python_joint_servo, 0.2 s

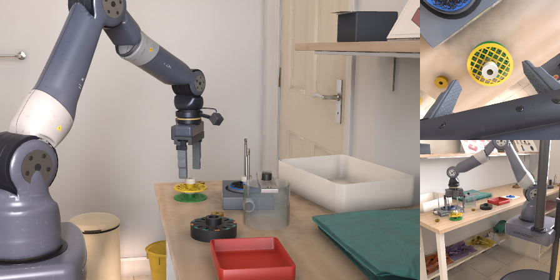R joints -37 39 78 0 63 67, 453 301 78, 1 0 -100, -50 -87 -1, 102. Torso joints 419. Camera 162 -1097 391, 24 96 -16, 97 -24 0
arm.servo_j([-0.654, 0.674, 1.355, -0.004, 1.102, 1.176])
arm.gripper.move(0.102)
torso.move(0.419)

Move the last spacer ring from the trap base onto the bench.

arm.servo_j([-0.641, 0.621, 1.282, -0.005, 1.230, 1.189])
